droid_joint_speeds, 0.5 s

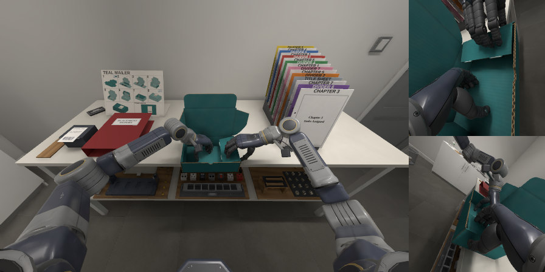R joints 45 58 -56 78 100 -86 -63, 505 -135 866, 3 32 -95, 7 94 32, 49, tips 15 16 124, 21 78 125, 4 81 125, -12 80 121, -28 81 109. L joints 25 71 -79 78 71 -60 -2, 562 6 817, 0 0 -100, -62 78 0, 60, tips 22 -7 124, 21 -83 125, 4 -81 125, -12 -85 121, -28 -87 109. Torso joints 460. Base. Head 0 41. Camera 113 -1 1330, 75 0 -66, 0 -100 0

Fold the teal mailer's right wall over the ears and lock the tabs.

[-0.06, 0.16, -0.14, 0.04, -0.15, 0.00, 0.17, 0.61, -0.001, 0.005, 0.001, 0.001, -0.007, 0.000, 0.000, -0.009, -0.001, 0.000, -0.013, 0.000, 0.000, -0.013, 0.000, 0.00, 0.00, 0.00, 0.00, 0.00, 0.00, 0.00, 0.38, 0.000, 0.000, 0.000, 0.000, 0.000, 0.000, 0.000, 0.000, 0.000, 0.000, 0.000, 0.000, 0.000, 0.000, 0.000, -0.002, 0.000, 0.000, 0.000, 0.00, 0.00]
